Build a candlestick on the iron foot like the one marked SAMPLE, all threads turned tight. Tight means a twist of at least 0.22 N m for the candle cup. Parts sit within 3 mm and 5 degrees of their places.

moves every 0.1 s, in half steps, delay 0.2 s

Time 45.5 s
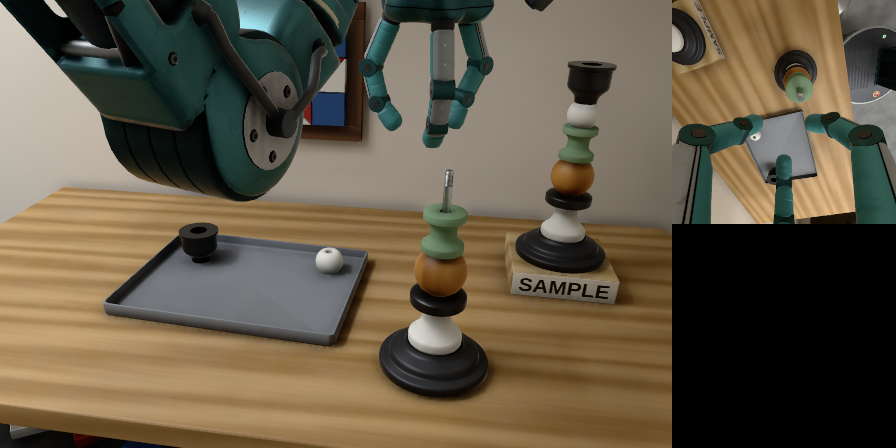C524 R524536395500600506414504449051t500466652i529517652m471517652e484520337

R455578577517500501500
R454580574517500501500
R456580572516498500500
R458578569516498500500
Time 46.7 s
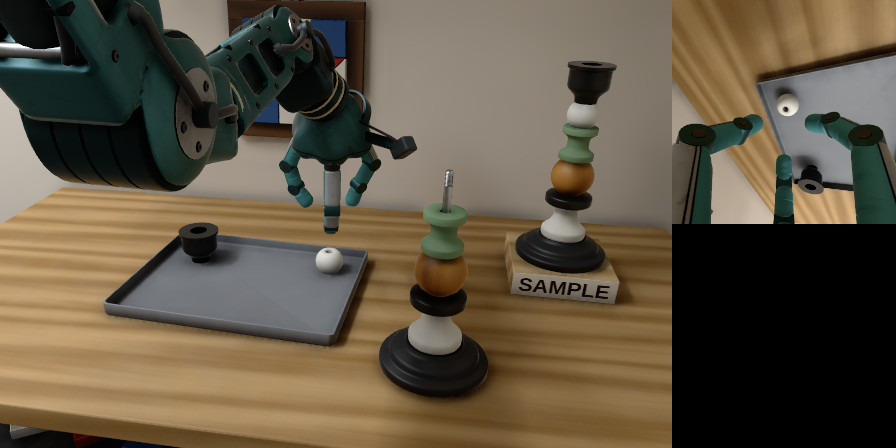C524 R503573431499595531415515450051t500466652i529517652m471517652e472521340

hold
R500510500e500510500
R500524500e500524500
R500534500e500534500
R500528500e500530500
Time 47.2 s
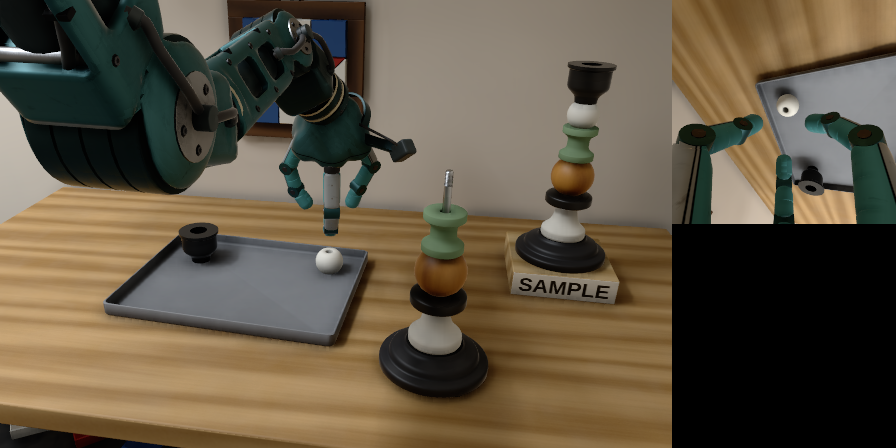C524 R503574431499595531415515450051t500466652i529517652m471517652e472521340

R500514500e500518500
hold
hold
hold
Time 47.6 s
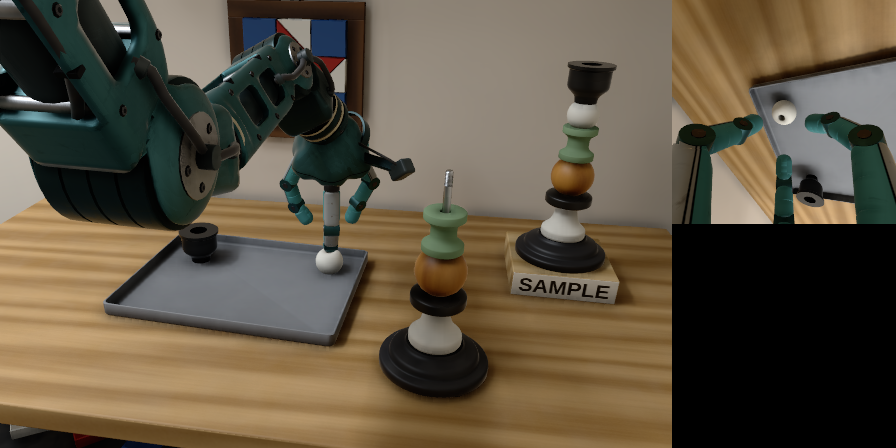C524 R503579431499595531415515450051t500466652i529517652m471517652e472527340

hold
R500512503t500503500i497498500m503499500
R501524506t500502500i496497499m504498499
R501540511t500501500i498499500m501499500
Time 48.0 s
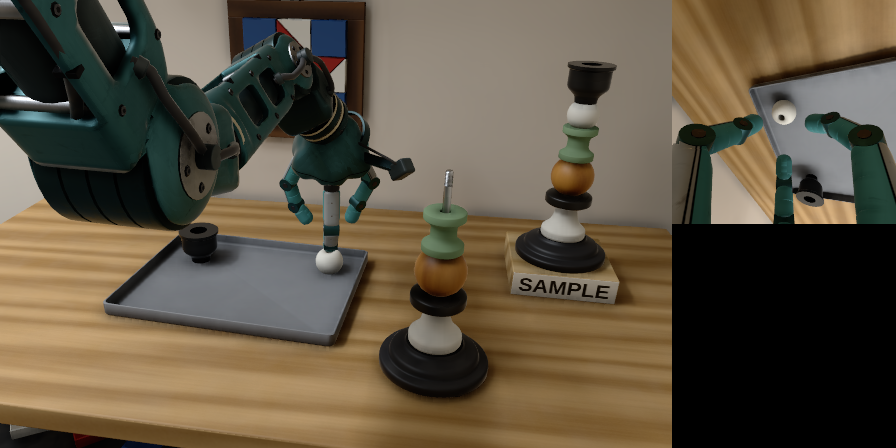C524 R503579431499595531415516450051t500466652i529517652m471517652e472527340

R500552516t500501500i498499499m502499499
R499552517t500505499i493496498m507496498
R500542516t500500501i499500500m501500500
R500526510t500504499i495497499m505497499
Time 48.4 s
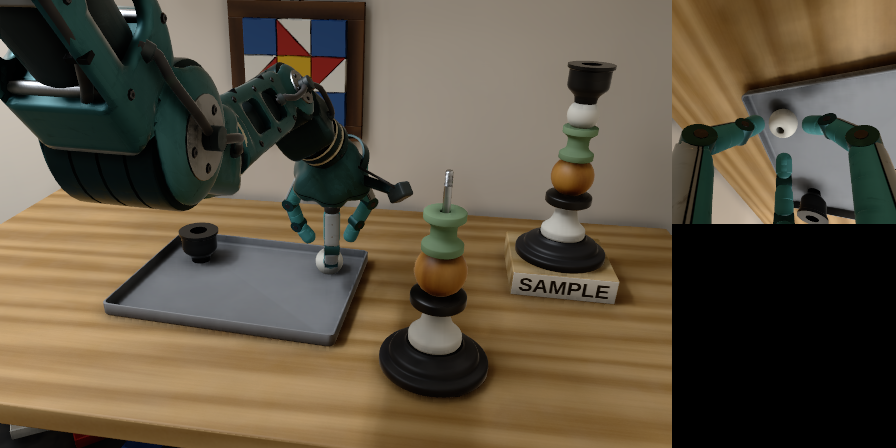C524 R503588434499595531415515449045t500468652i526515652m474515652e473525343

R499516504t500498501i504502502m496502502
R499508502
Rt500498501
Ri502501500
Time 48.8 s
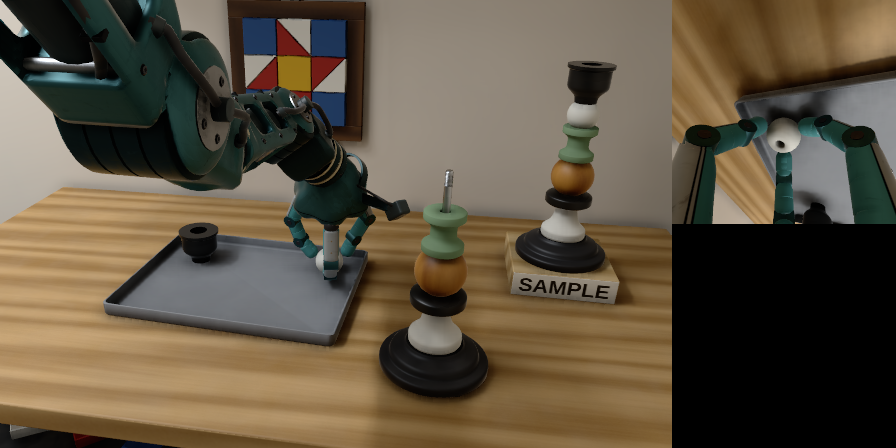C524 R503593436499595531415515450040t500471652i524514652m476514652e474522347

Ri502501500
Rt500503500i498499500m503498500
Rt500505500i496498500m505497500
R501500498t500505500
Rt500505500i496498500m505497500
Rt500505500i496498500m505497500
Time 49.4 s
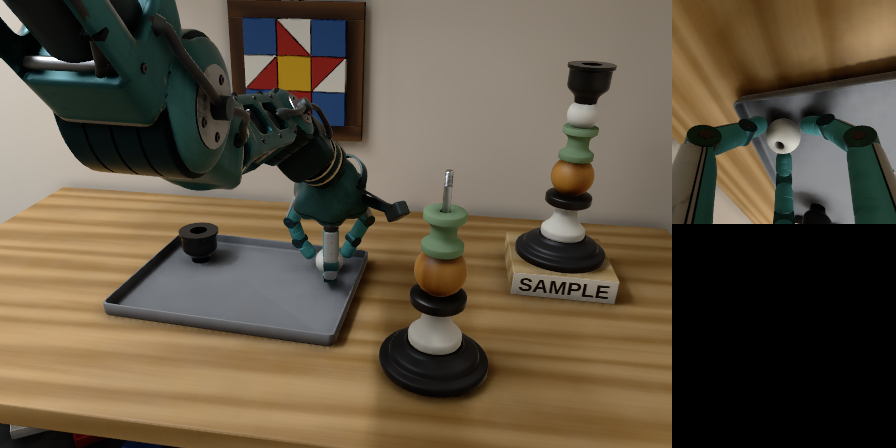C524 R502593436499595531415515450040t500472653i524514652m475514653e474521347

Rt500501500i496498500m501499500
Rt500503499i496498499m505497498
Rt500507497i491495496m510494495
Rt500511495i489493494m513492493
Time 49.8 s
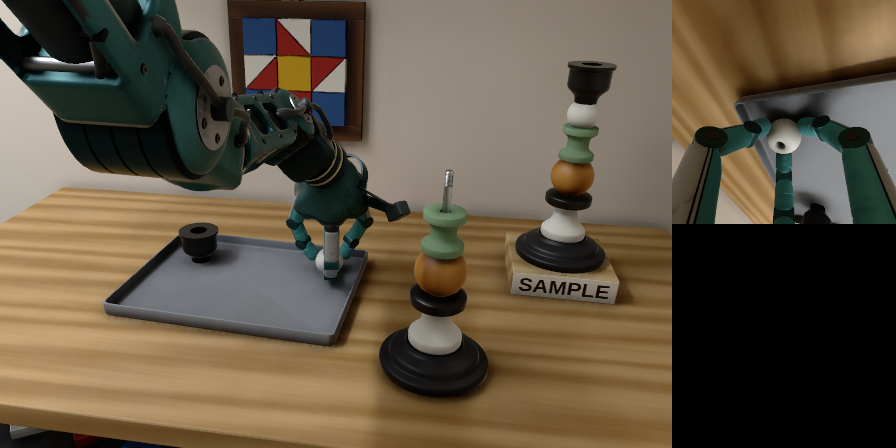C524 R503593436499595531415516450033t500475653i521512653m478513653e474522347

Rt500508496i491495495m510494495
R500498500t500508497
R500488500i491495496
R500474500
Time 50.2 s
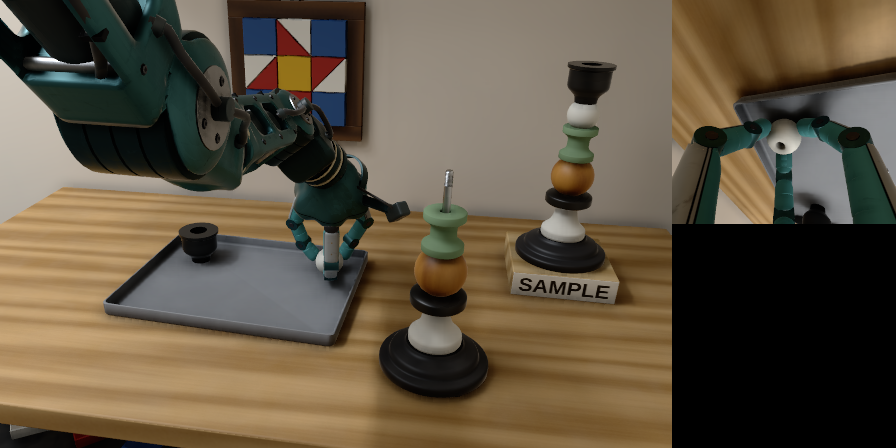C524 R503593435499595531415515450031t500476652i521512652m480512652e474522347

R503452497
R505430491
R513412477
R519404464t500509497i490494496m511493495
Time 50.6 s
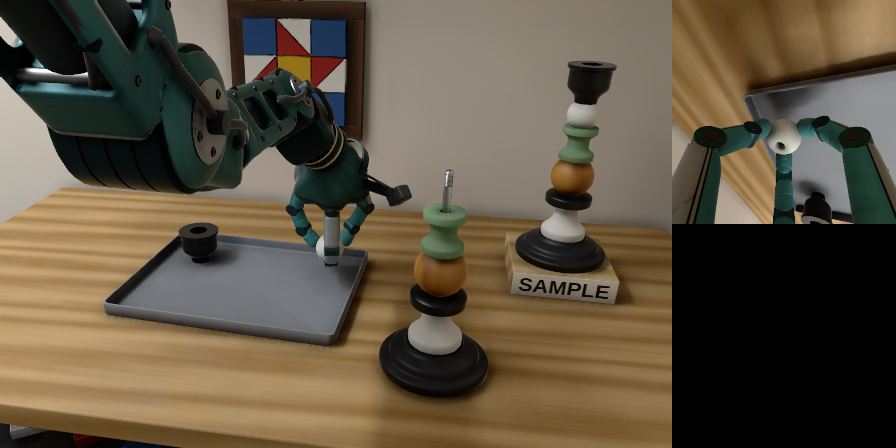C524 R503586435499595531415516450031t500476652i521512652m480512652e473523345

R527404452t500510496i489493495m512493494
R530406445t500511496i487492494m514492494
R534412437
R538418433
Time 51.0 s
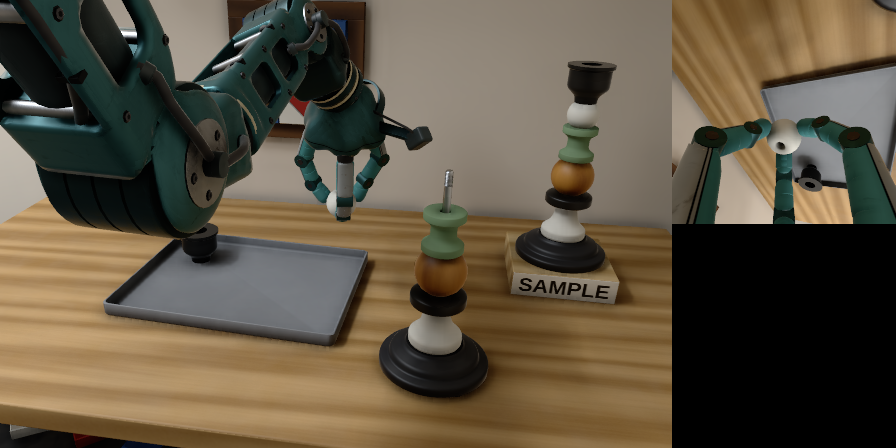C524 R507567427499595531415516450031t500476652i521512652m480512652e474528339

R540422429
R541426425
R545432420499498502500
R548438417
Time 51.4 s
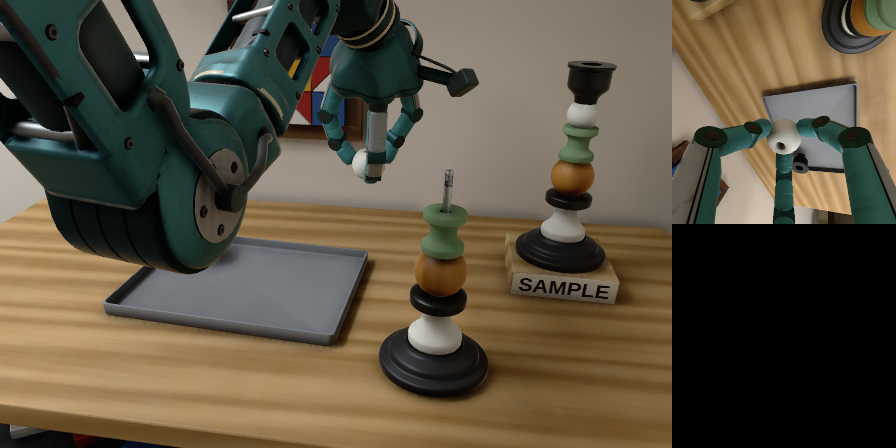C524 R515549413499595532415516450030t500476652i521512652m480512652e477530333

R549448416
R546458416498500499500
R540474427
R534490440
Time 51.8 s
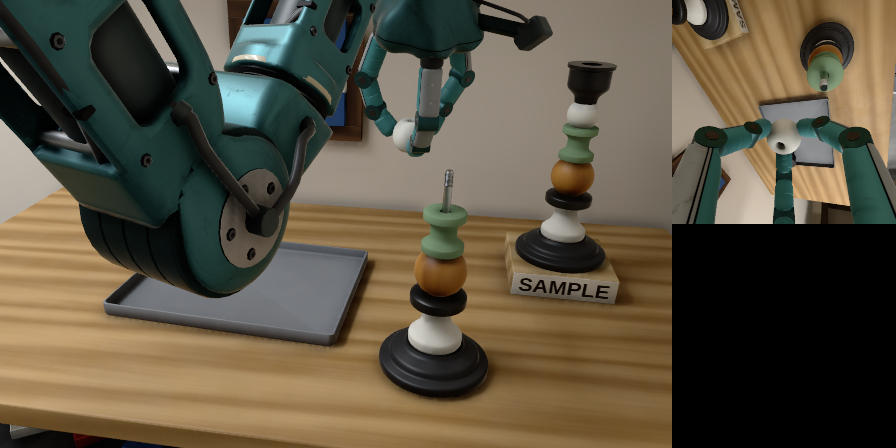C524 R524537395498595531416516449030t500476652i521512652m480512652e483531329

R522506461
R511512481
R504510495
hold
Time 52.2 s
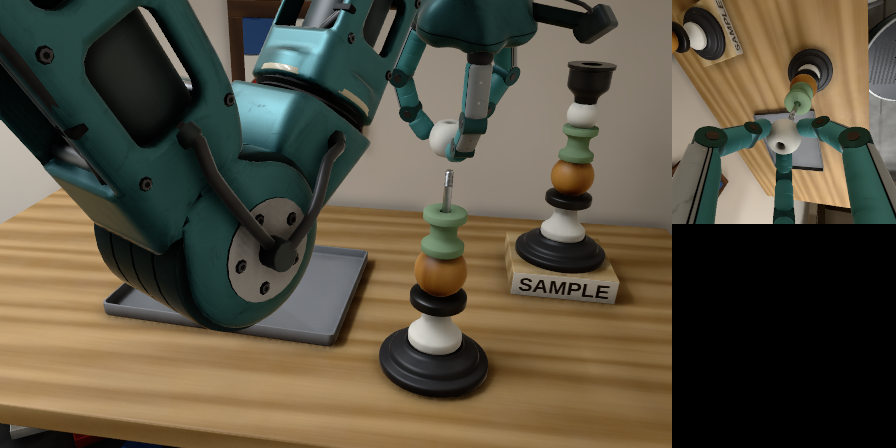C524 R530536384499595531416516449030t500476652i521512652m480512652e487532324

hold
R500500500
hold
R497504500495500496500
R496506502492500494500
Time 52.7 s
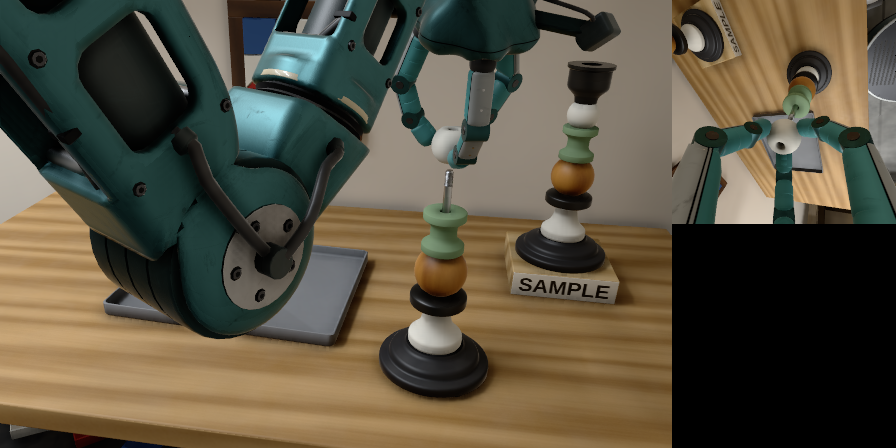C524 R531537384499595531416516449030t500476652i521512652m480512652e486532323

R497508503494500495500
R499510502497500497500
R500512500
R500512500
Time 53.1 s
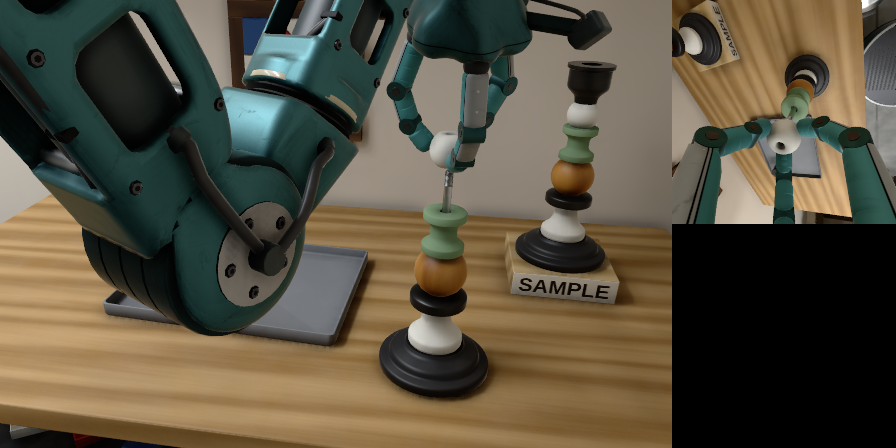C524 R530538384502596527416516448030t500476652i521512652m480512652e485533323

R500510500
R500508500
hold
R500502500
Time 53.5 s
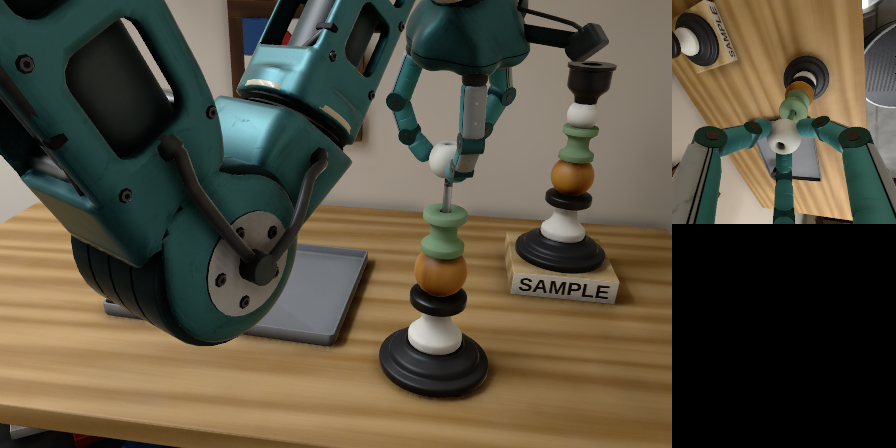C524 R530540384502596527416516448030t500476652i521512652m480512652e484533322

hold
hold
R500508500
R500520500
R500532500
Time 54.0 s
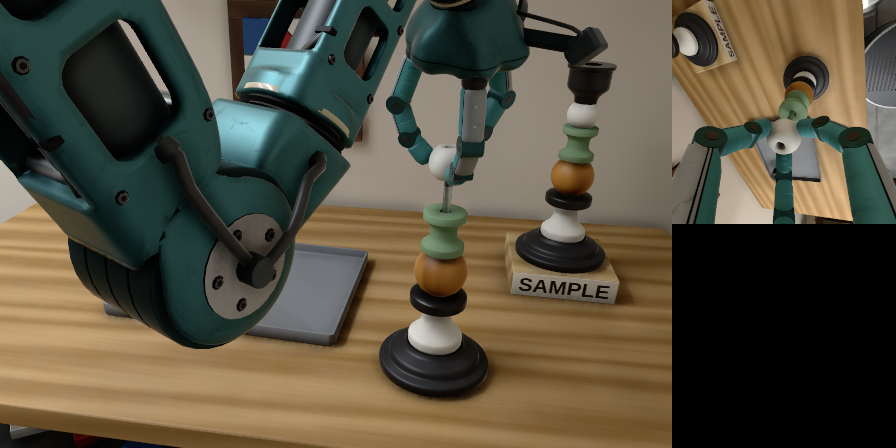C524 R530541384502596527416516448030t500476652i521512652m480512652e484533322

R500536500
R498530499
R500518500
R500510500
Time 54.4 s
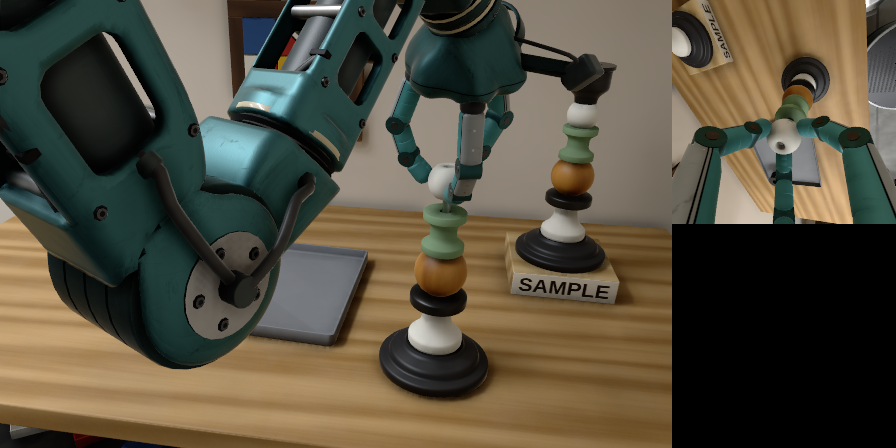C524 R530547384502596527416516448030t500476652i521512652m480512652e482535319

hold
hold
hold
Rt500506498i494496497m507496497
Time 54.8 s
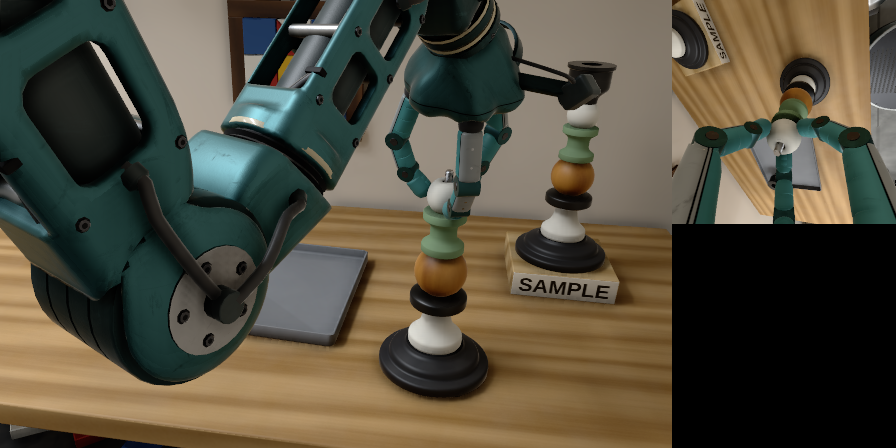C524 R530549384502596527416516448030t500476652i521512652m480512652e481536318

Rt500499500i499500500m501500500
Ri501500500m499500500
R500496500t500498500i501501500m499501500
R500488497t500498500i502501500m498501500
R499478494t500498500i502501500m498501500
R499460489t500492500i507504500m492504500
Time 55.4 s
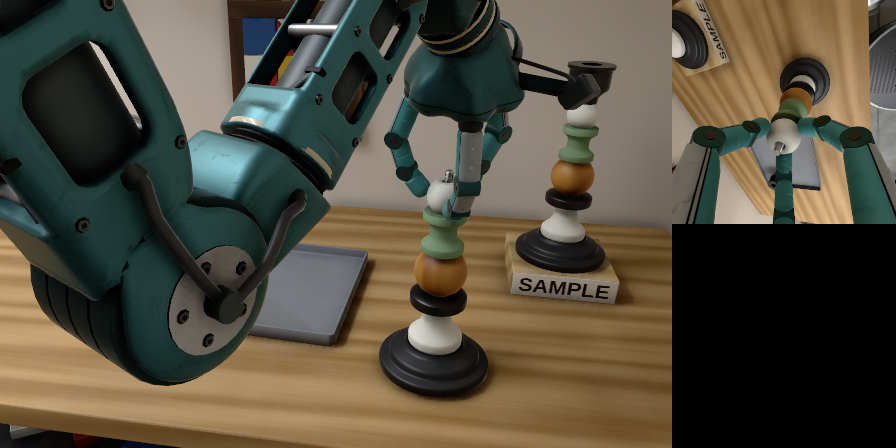C524 R530549384502596527416516448034t500474653i522513652m478513653e481536318

R496448486t500487500i512507500m488507500
R487452494500498500500
R474470510498494499500
R453492531498488499500
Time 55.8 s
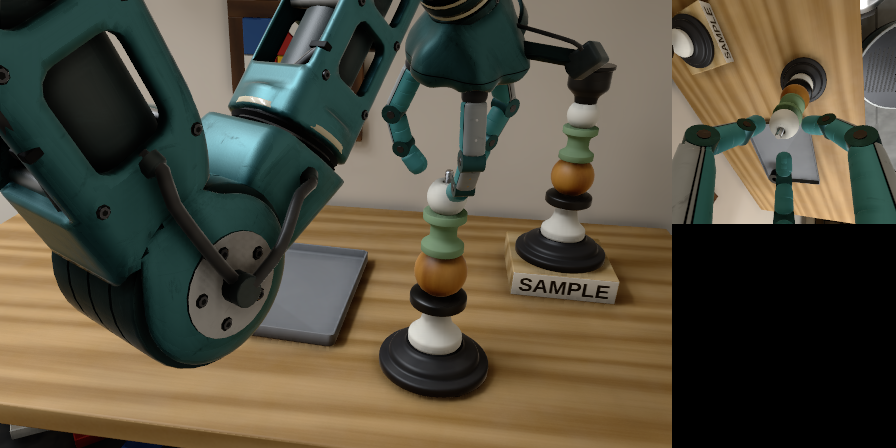C524 R530542382502596527416517448049t500466653i528516652m472516653e483534320

R434512549497482497500
R421526561497478497500
R415532568497478497500
R417536569498478499500
